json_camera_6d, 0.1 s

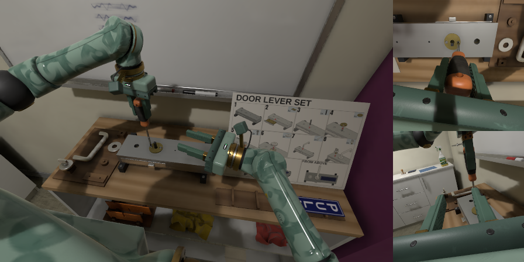R -27 26 493, -92 -27 28, 39 -66 64, 44. L -167 -57 554, 0 72 69, -93 -26 27, 32. Base. Camera 584, 1 -72 -69
{"right": {"position": [-0.027, 0.026, 0.493], "rotation": [-0.008, -0.703, -0.712, 0.390, -0.657, 0.645], "gripper": 0.044}, "left": {"position": [-0.167, -0.057, 0.554], "rotation": [-0.374, 0.640, -0.671, -0.927, -0.260, 0.269], "gripper": 0.032}, "base": [0.000, 0.000, 0.000]}

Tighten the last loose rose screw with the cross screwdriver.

{"right": {"position": [-0.026, 0.026, 0.494], "rotation": [-0.007, -0.704, -0.710, 0.391, -0.655, 0.646], "gripper": 0.044}, "left": {"position": [-0.167, -0.059, 0.552], "rotation": [-0.649, 0.514, -0.561, -0.761, -0.449, 0.469], "gripper": 0.000}, "base": [0.000, 0.000, 0.000]}
